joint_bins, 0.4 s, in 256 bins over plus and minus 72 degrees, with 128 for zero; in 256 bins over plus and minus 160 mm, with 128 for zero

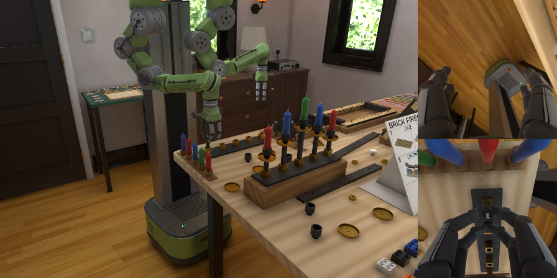R joints -22 -49 78 69 139 122 -11, 351 -81 79, -1 2 -100, -99 15 2, 6, tips 18 -10 146, 18 12 146, -18 5 145, -18 -5 145. L joints 80 -51 75 85 53 -139 108, 128 464 128, 0 0 -100, 70 -71 0, 126, tips 18 74 147, 18 -74 147, -18 -74 147, -18 74 147. Torso joints 736. Base. Camera 1305 -827 599, -73 56 -40, 61 79 -2

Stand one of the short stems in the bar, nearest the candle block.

128 130 124 130 128 128 128 0 128 128 128 128 128 128 128 128 128 128 128 128 128 128 129 128 128 128 128 255 128 128 128 128 128 128 128 128 128 128 128 128 128 128 128 128
